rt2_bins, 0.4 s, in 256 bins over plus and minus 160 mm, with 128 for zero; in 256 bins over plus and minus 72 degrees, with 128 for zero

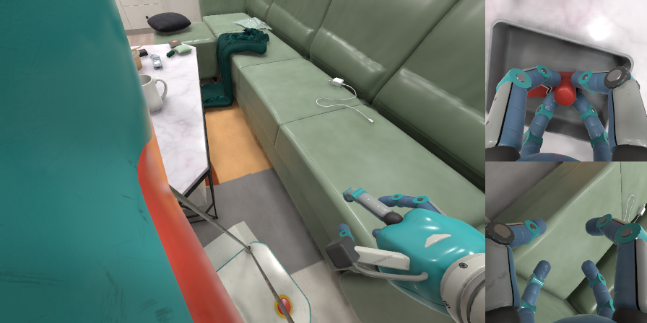R 315 10 564, 46 46 -76, 88 -12 46, 56, tips 0 -35 123, 34 0 123, 0 34 123, -34 0 123. L 138 834 478, 3 30 -95, 87 46 17, 20, tips 0 16 120, 17 0 121, 0 -17 122, -17 0 120. Base. Head 54 54. Camera 123 59 807, 35 47 -81, 81 -59 0

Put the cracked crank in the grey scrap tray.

0 128 128 128 128 128 128 141 128 128 128 128 128 128 128 128 128 128 128 128 128 126 161 128 128 128 217 128 128 128 128 128 128 128 128 128 128 128 128 128 128 128 128 128
